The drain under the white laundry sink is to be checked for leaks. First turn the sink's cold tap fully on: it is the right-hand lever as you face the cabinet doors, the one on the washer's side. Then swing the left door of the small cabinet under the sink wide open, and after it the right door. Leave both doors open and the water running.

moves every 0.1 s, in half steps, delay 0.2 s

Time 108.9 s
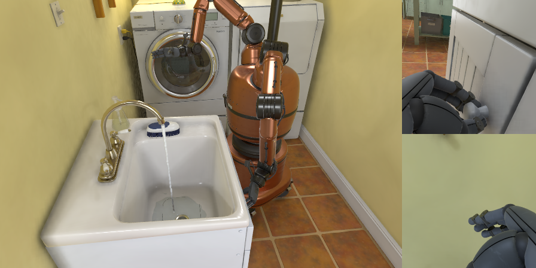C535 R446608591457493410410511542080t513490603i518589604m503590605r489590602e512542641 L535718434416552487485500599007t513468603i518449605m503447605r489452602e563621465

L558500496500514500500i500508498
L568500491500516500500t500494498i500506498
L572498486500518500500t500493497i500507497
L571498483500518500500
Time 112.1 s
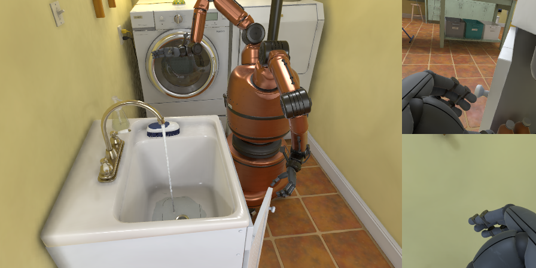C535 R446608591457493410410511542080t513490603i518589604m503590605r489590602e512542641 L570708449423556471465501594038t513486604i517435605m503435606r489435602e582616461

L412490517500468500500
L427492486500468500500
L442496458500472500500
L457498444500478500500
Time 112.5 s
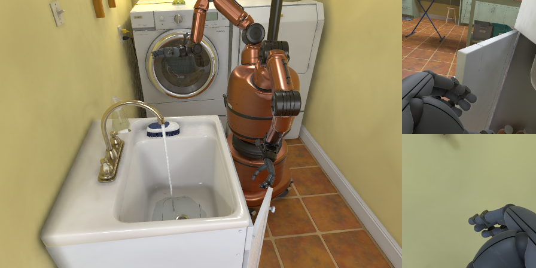C535 R446608591457493410410511542080t513490603i518589604m503590605r489590602e512542641 L554706452431556454445500584038t513486604i517435605m503435606r489435602e573616461

L469500439502482501500
L488500446500486500500
L505498453500490500500
L519498468500494500500
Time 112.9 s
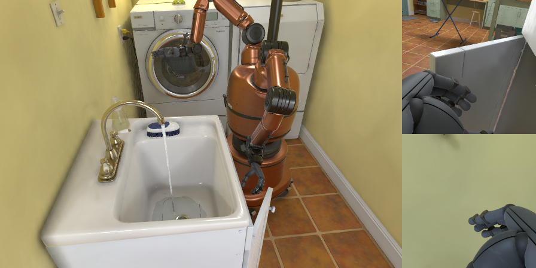C535 R446608591457493410410511542080t513490603i518589604m503590605r489590602e512542641 L546706439439556444432500573038t513486604i517435605m503435606r489435602e570613461

L528498480500496500500
L538500481
L548500476
L562500466
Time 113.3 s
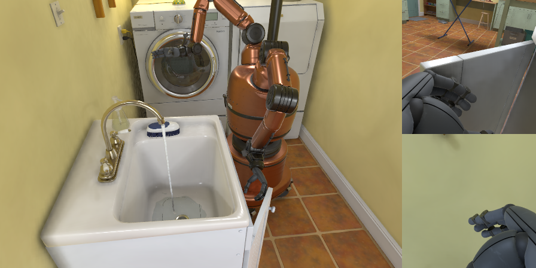C535 R446608592457493410410511542080t513490603i518589604m503590605r489590602e512542641 L552706432442556441429500570038t513486604i517435605m503436606r489435602e573611460

L576500455m500499499
L583498447500498500500
L581498440
L576500435
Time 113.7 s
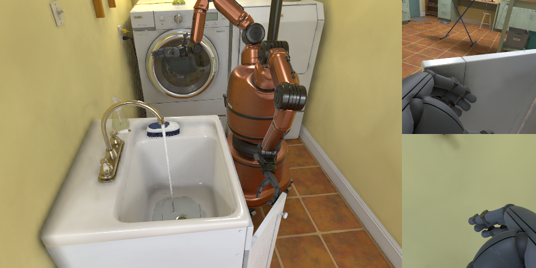C535 R446608591457493410410511542080t513490603i518589604m503590605r489590602e512542641 L565706424442556441429500570038t513486604i517435605m503436605r489435602e582608459

L572500429
L565498424m500499501
L555498421499498502500
L547498421
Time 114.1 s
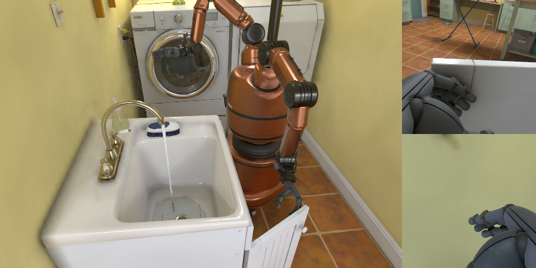C535 R446608591457493410410511542080t513490603i518589604m503590605r489590602e512542641 L581706410442556441428500570038t513486604i517435605m503435605r489435602e589607460

L542500423
L536498430
L527498437
L517500449
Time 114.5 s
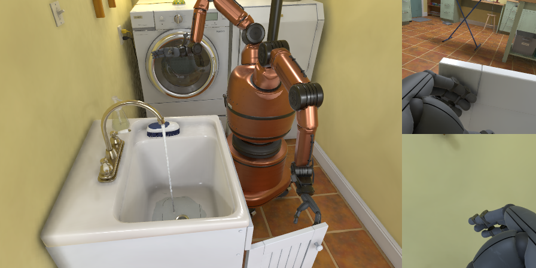C535 R446608591457493410410511542080t513490603i518589604m503590605r489590602e512542641 L591706392442555440428500569039t513486604i517435605m503435605r489435602e594611461

L512498458
L508498469
L506498477
L502500486
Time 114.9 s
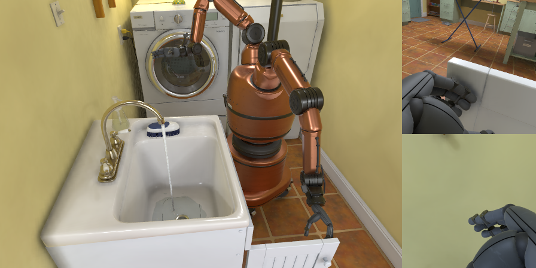C535 R446608591457493410410511542080t513490603i518589604m503590605r489590602e512542641 L595706381442555440428500569039t513486604i517435605m503435606r489435602e594616462

hold
hold
hold
L499498521500502500500
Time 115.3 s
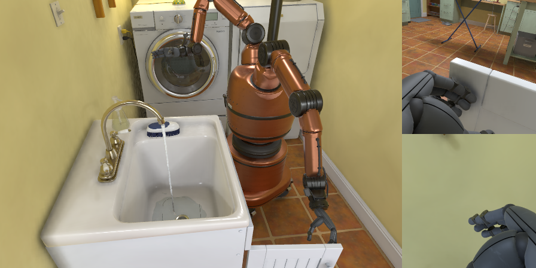C535 R446608591457493410410511542080t513490603i518589604m503590605r489590602e512542641 L596706379442556440428500569039t513486604i517435605m503435606r489435602e594617463

L496500545500506500500
L490500568500510500500
L481500589500514500500
L468500597500518500500
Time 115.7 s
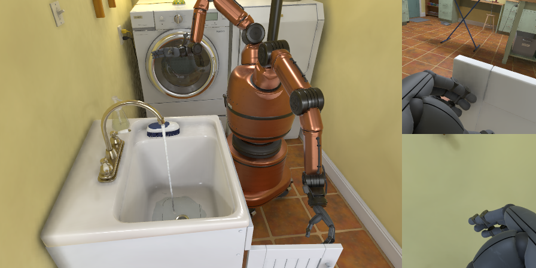C535 R446608591457493410410511542080t513490603i518589604m503590605r489590602e512542641 L595706386441556442430500571039t513486604i517435605m503435606r489435602e595613462

L456502595498522499500
L443502591499524502500
L434502586499526502500
L431502583499526502500
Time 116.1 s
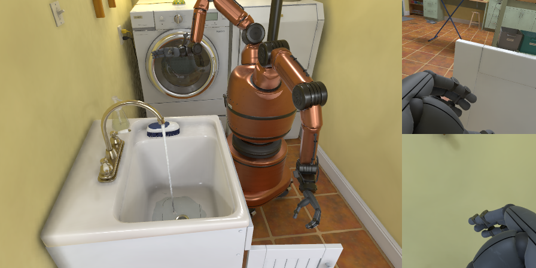C535 R446608591457493410410511542080t513490603i518589604m503590605r489590602e512542641 L585706409432556452442500582039t513486604i517435605m503435606r489435602e595608461

L429504582499526502500
L429504582499526502500
L429504582499526502500
L431502581499526502500
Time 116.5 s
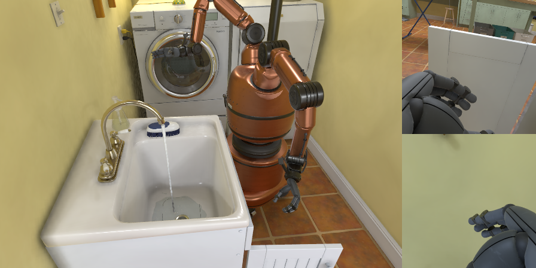C535 R446608591457493410410511542080t513490603i518589604m503590605r489590602e512542641 L571707425425555464457500590039t513486604i517435605m503435606r489435602e590610460

L432502579499526502500
L431506570499522502500
L432512560499518502500
L439518539499514502500
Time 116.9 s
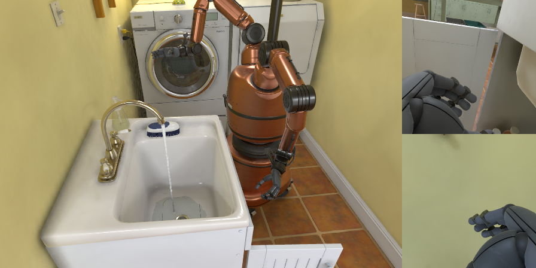C535 R446608591457493410410511542080t513490603i518589604m503590605r489590602e512542641 L555708443418554479475500597039t513486604i517435605m503435606r489435602e584613460

L446520518499508502500
L454522506
L465520499
L470518496
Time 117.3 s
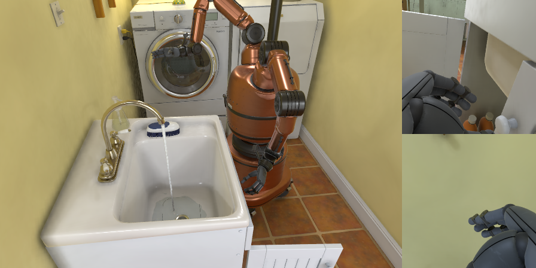C535 R446608591457493410410511542080t513490603i518589604m503590605r489590602e512542641 L542712451416553485483500599039t513486604i517435605m503435606r489435602e577619462

L470518494
L472518497
L476514496
L486508498
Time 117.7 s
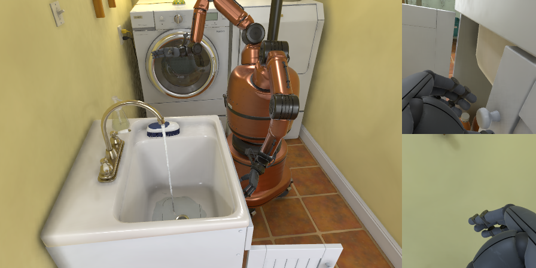C535 R446608591457493410410511542080t513490603i518589604m503590605r489590602e512542641 L534716450416553485483500599039t513486604i517435605m503435606r489435602e574622463

hold
L500500500
hold
Lt500495500i500505500m500506500r500505500
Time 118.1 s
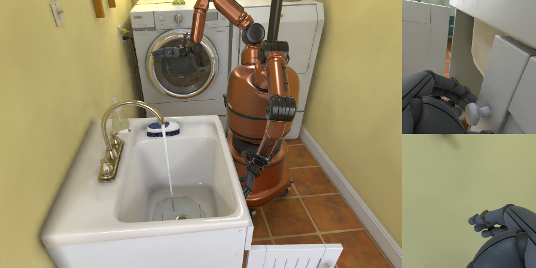C535 R446608591457493410410511542080t513490603i518589604m503590605r489590602e512542641 L532718449416553485483500599039t513486604i517435605m503435606r489435602e573623464

hold
Li500505500m500506500r500505500
Lt500496500i500505500m500506500r500505500
Li500505500m500506500r500505500
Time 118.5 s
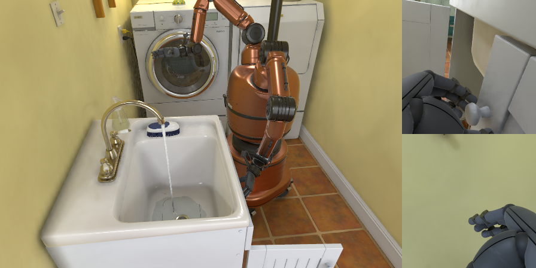C535 R446608591457493410410511542080t513490603i518589604m503590605r489590602e512542641 L532718449416553485483500599030t513482604i517439605m503440606r489439602e573623464

Lt500497500i500505500m500506500r500505500
Lt500496500i500505500m500506499r500505500
Li500505500m500500499r500505500
Lt499496500i500505500r500505500
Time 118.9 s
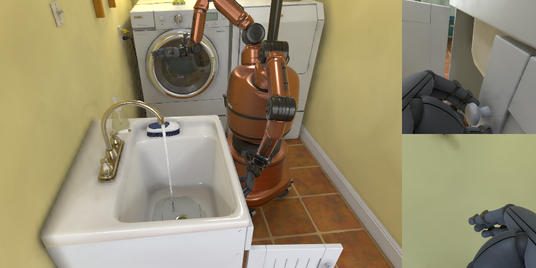C535 R446608591457493410410511542080t513490603i518589604m503590605r489590602e512542641 L532718449416553485483500599021t513479604i517445605m503445606r489445602e573623464

Lt499496500i501500500r500505500
Lt500496500i500499500r500505500
Lt500496500r500505500
Lt500496500r500505500
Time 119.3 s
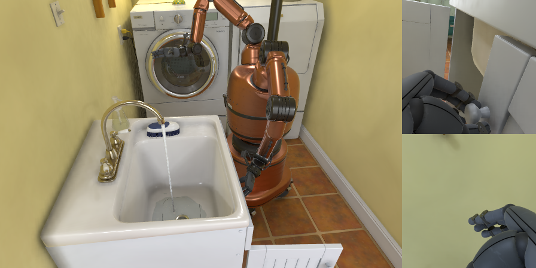C535 R446608591457493410410511542080t513490603i518589604m503590605r489590602e512542641 L532718449416553485483500599016t512474604i518448606m503444605r489451602e573623464

Lr500505500
Lt500495499i500505499m500502500r500497500
Lt501490497i500508498m500504499
Lt501486494i500510496m500505498
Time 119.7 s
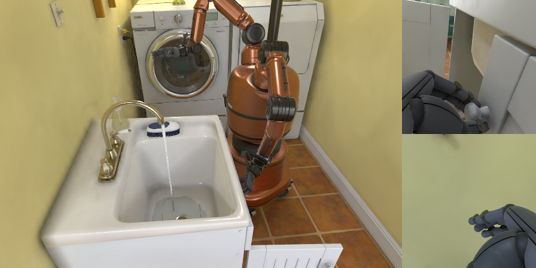C535 R446608591457493410410511542080t513490603i518589604m503590605r489590602e512542641 L532718449416553485483500599014t513472605i517446606m503444605r489457602e573623464

L510498501i500508497m500505498
L518498502t501487495i499509497m500505498r500501500
L528498503
L536498506500498500500
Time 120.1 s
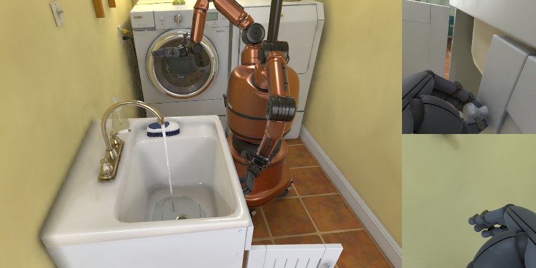C535 R446608591457493410410511542080t513490603i518589604m503590605r489590602e512542641 L533718450416553485483500599009t513469603i518449605m503446605r489452602e574623464

L547498511
L558500515500496500500
L563500521
L560500522500498500500t497486495
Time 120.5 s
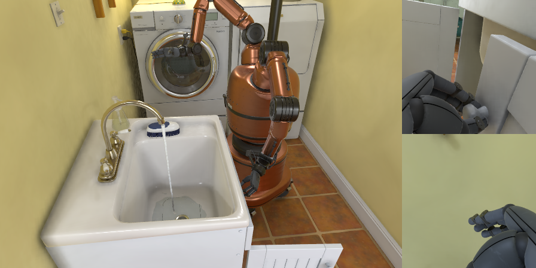C535 R446608591457493410410511542080t513490603i518589604m503590605r489590602e512542641 L541718451417553484481500598008t515469604i517449605m503448604r489453602e579624464

L548500520500498500500m501501500
L537500516
L522500509
Lt494483494i501508498
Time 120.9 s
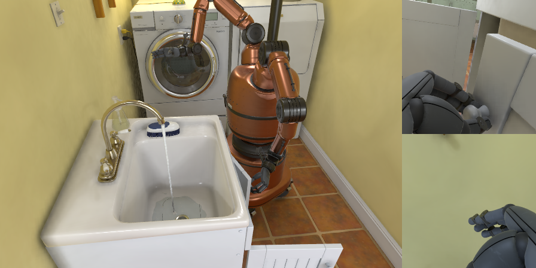C535 R446608592457493410410511542080t513490603i518589604m503590605r489590602e512542641 L553718456417553481478500598011t516473605i517449605m504449604r489453602e585626465

hold
hold
L504500499500504500500t496491497i500504499m499500500
L506500500500508500500t500499500i499500500m500501500
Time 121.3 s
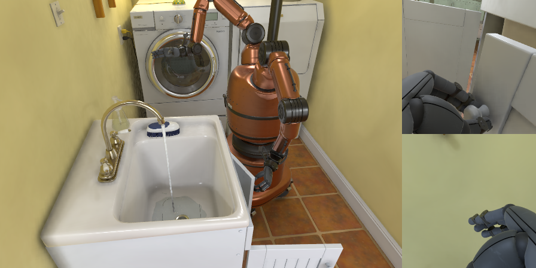C535 R446608591457493410410511542080t513490603i518589604m503590605r489590602e512542641 L554718457417553481478500598012t516473605i517449605m504448604r489453602e585626465

L506500500500508500500t500502500i499498500m500498500r500498500
L504500499500508500500t500499500i500499500m501499500r500499500
L504500499500508500500t499501500i500497500m500497500r500497500
L504498499500510500500t499498499i500499500m500499500r500499500
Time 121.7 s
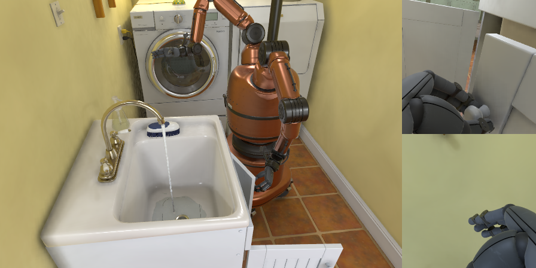C535 R446608591457493410410511542080t513490603i518589604m503590605r489590602e512542641 L555718457417553484482500598016t517476606i516448605m504448605r489452602e585626465

L506498500500510500500t497508499i500490500m500491500r500489500
L508496501500510500500t496505498i501494500m500496500r500491500
L515490499500516500500t495510498i501489500m500492500r500487500
L518484497499524502500t497504499i501495500
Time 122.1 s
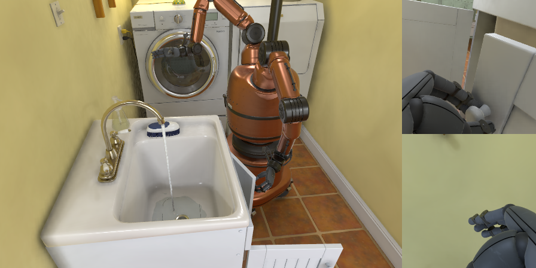C535 R446608591457493410410511542080t513490603i518589604m503590605r489590602e512542641 L557717457416553490488500599025t516480605i516443605m504443605r489446602e586625464

L519480494499528502500t499505500i500494500m499493500r500491500
L518478489501530503500t500504501i500495501m499493501r500493500
L516478484502532501500t500504500i500495500r500494500
L510478476500534500500t500505500i500495500m500495500r500495500
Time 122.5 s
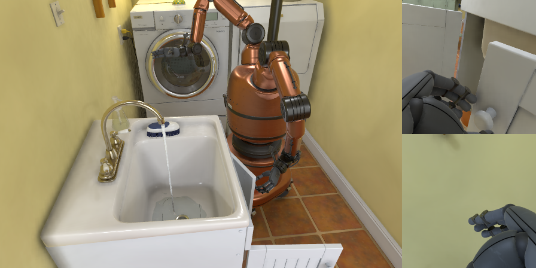C535 R446608591457493410410511542080t513490603i518589604m503590605r489590602e512542641 L560714457415552506507500600039t513487604i517435605m504435605r489435602e586621463

L500478468499536502500t500504500i500496500m500496500r500496500
L493478464499538502500t500504500i500496500m500496500r500496500
L484482465500538500500r500498500
L474484470500538500500
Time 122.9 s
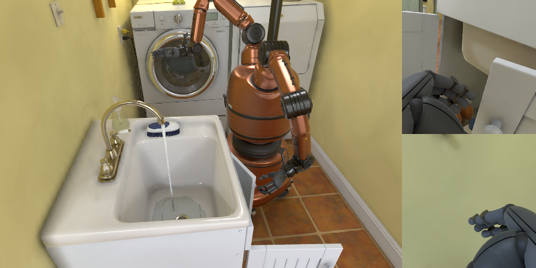C535 R446608591457493410410511542080t513490603i518589604m503590605r489590602e512542641 L562709452419551528533500594051t513492604i517429606m503429605r489428602e584617461

L465488484500536500500
L461490498500532500500
L465494516500524500500
L472498529498516499500
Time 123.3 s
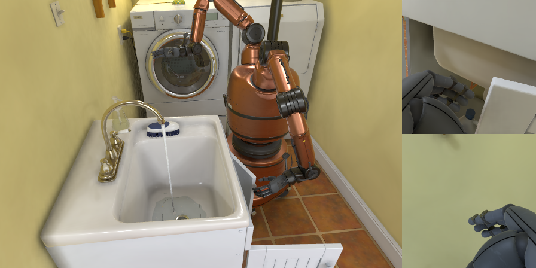C535 R446608591457493410410511542080t513490603i518589604m503590605r489590602e512542641 L556706448430551550558500582054t513494604i517427605m503427605r489427602e578616461

L487498534500510500500
L500498532e487500500
L515500526
L525500521500498500500
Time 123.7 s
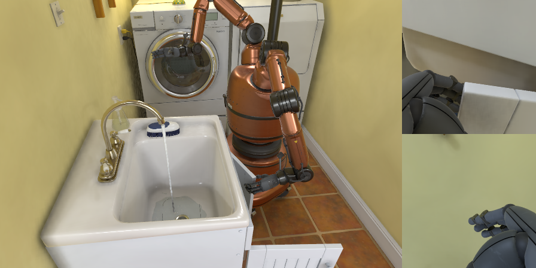C535 R446608591457493410410511542080t513490603i518589604m503590605r489590602e512542641 L552706454436552557567500574054t513494604i517427605m503427605r489427602e574615461

L541500524500494500500
L554500535499492502500
L565500545500488500500
L567500552500486500500i501501500
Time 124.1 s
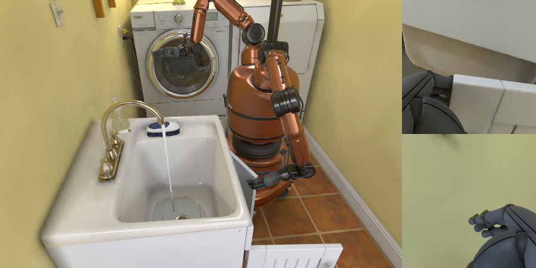C535 R446608591457493410410511542080t513490603i518589604m503590605r489590602e513542641 L558706459435551556565500576055t513494604i517426605m503427605r489427602e578616461

L568500562500486500500
L567500571500486500500
L563500578500484500500i500501500
L557500582500484500500e564518517
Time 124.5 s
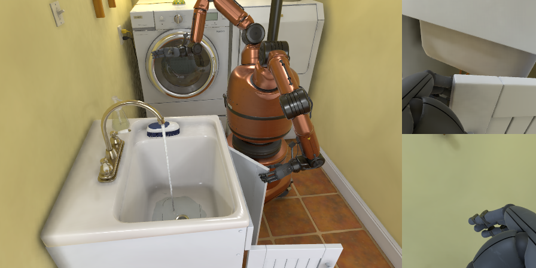C535 R446608591457493410410511542080t513490603i518589604m503590605r489590602e513542641 L573706471429552548556500583054t513494604i518427605m503427605r489427602e589619462

L550500586500486500500e569518521
L541500585500486500500e563520525
L532500582500486500500e567518528
L524500575500488500500e563518531
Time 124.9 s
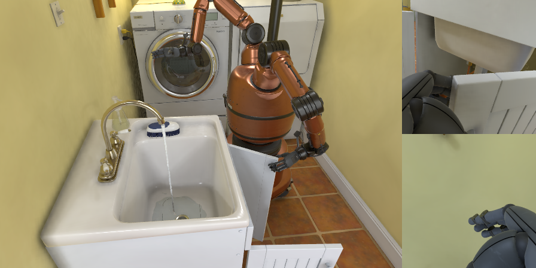C535 R446608591457493410410511542080t513490603i518589604m503590605r489590602e512542641 L585706489424552539546500589055t513494604i518427605m503427605r489427602e603623467

L518500567502490501500
L513498557500492500500
L507500549500494500500
L504500539500494500500
